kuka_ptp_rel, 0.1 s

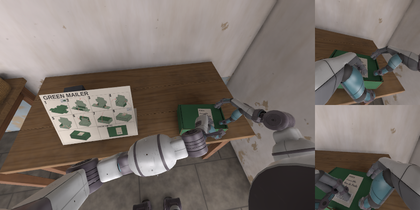R joints -18 34 25 119 67 -53 8, 450 -413 106, 16 51 -84, 99 -13 11, 81, tips 22 7 153, 29 108 155, 6 109 154. L joints 36 10 -79 114 -6 -66 109, 367 -346 107, -7 -74 -67, -99 -2 12, 42, tips 21 -15 153, 21 -101 155, 8 -55 93. Torso joints 554. Base. Camera 118 -10 743, 57 -8 -82, -14 -99 0

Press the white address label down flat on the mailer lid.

R: GRIP(80.4)
L: PTP_REL {A1 1.70, A2 0.13, A3 0.25, A4 -1.34, A5 2.43, A6 1.62, A7 -0.74}
L: GRIP(42.5)
